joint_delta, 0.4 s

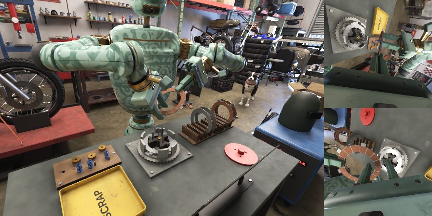R joints 96 37 -83 85 -89 90 -24, 520 -94 1067, -12 57 -81, 65 -57 -50, 40. L joints 85 39 -70 114 -105 59 68, 469 -4 1113, 18 -79 -58, 12 -57 81, 3. Torso joints 332. Base. Camera 951 -299 1304, -81 39 -43, 40 91 6

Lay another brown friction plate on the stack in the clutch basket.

R490498501504497485507500 L500500500500500499500497 B500500500
